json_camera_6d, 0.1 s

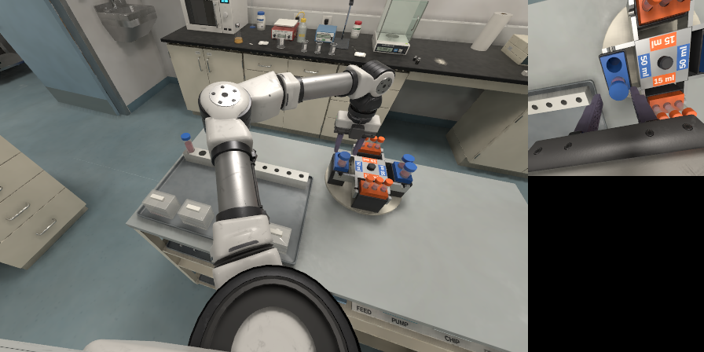R 263 -86 649, 1 64 77, 97 19 -17, 46. Base. Head 6 50. Camera 610, 0 -64 -77
{"arm": {"position": [0.263, -0.086, 0.649], "rotation": [0.252, -0.747, 0.615, 0.968, 0.186, -0.170], "gripper": 0.046}, "base": [0.000, 0.000, 0.000], "head": [0.105, 0.874]}

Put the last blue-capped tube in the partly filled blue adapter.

{"arm": {"position": [0.237, -0.106, 0.635], "rotation": [0.193, -0.758, 0.624, 0.981, 0.141, -0.132], "gripper": 0.056}, "base": [0.000, 0.000, 0.000], "head": [0.105, 0.874]}
